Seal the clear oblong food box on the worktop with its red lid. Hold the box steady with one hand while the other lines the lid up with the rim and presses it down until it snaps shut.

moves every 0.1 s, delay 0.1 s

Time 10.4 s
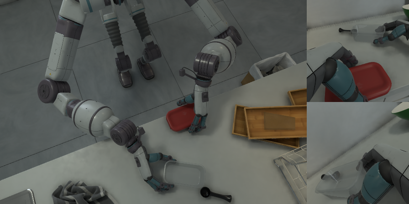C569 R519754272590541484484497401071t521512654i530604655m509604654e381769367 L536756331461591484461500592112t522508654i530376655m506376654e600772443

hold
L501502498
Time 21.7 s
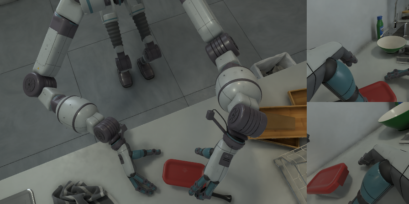C569 R499753275590542485485497401119t522486652i530630654m502642652e362762373 L537716268464593493516514598119t521514652i530372654m506370654e574723395

R482486503m495490502
R488486502m501492501 L501501500
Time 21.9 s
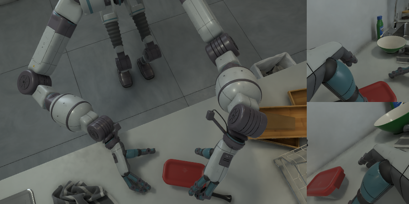C569 R495750276590542486485499401119t522486652i530630654m497635654e358760374 L537716268464593493516514598119t521514652i530372654m506370654e574723395

R494491501m507496501
Rm508498501
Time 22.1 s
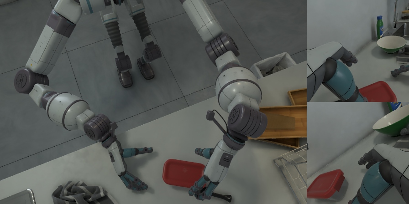C569 R493748276590542486484500401119t522486652i530630654m498631654e358758374 L538716268464593493516514598119t521514652i530372654m506370654e574723395

hold
hold
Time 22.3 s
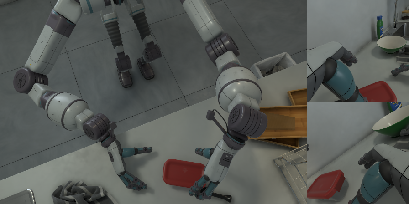C569 R493748276590542486485500401119t522486652i530630654m504631655e357758374 L538716268464593493516514598119t521514652i530372654m506370654e574723395

Rm501500500
L500500500
L500500501
hold
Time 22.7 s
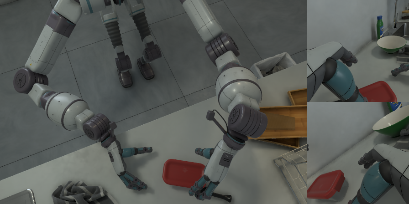C569 R493748276590542486485500401119t522486652i530630654m506630655e357758374 L538716268464593493516514598119t521514652i530372654m506370654e574723395

L500500501
hold
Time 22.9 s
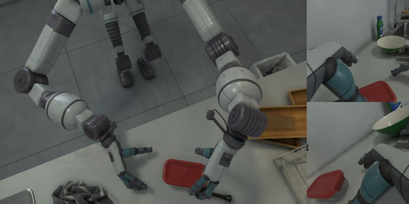C569 R493748276590542486485500401119t522486652i530630654m506630655e357758374 L538716268464593493516514598119t521514652i530372654m506370654e574723395

hold
hold
